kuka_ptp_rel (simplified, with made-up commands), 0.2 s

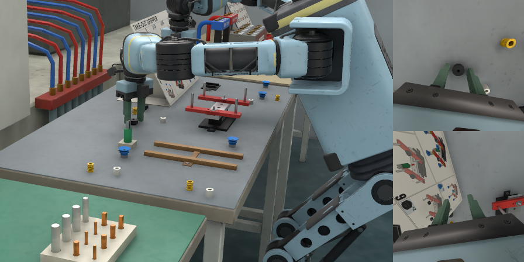R joints 138 34 -109 95 -75 81 -33, 541 -178 133, 0 0 -100, -100 0 0, 42. L joints 115 22 -95 78 87 -83 31, 584 110 19, 0 0 -100, -44 -90 -1, 41. Torso joints 367. Base. Camera -25 1723 581, 23 -92 -32, -96 -27 6

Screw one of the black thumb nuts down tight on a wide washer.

L: GRIP(16.8)
